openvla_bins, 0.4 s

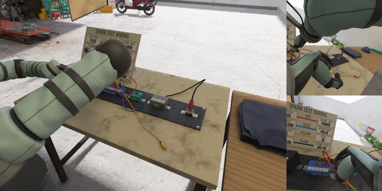R -173 -110 880, -37 52 77, 73 -35 58, 0, tips 16 30 90, 15 48 91, 5 38 53. L -161 -16 706, 66 72 -19, -65 43 -62, 16, tips 14 -19 91, 14 -60 92, 5 -37 62. Base. Camera 572, 1 -82 -57

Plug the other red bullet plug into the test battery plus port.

77 95 166 158 113 150 1 128 128 128 128 128 128 128 128 128 128 128 128 128 128 128 53 128 128 128 128 128 128 128 128 128 128 128 128
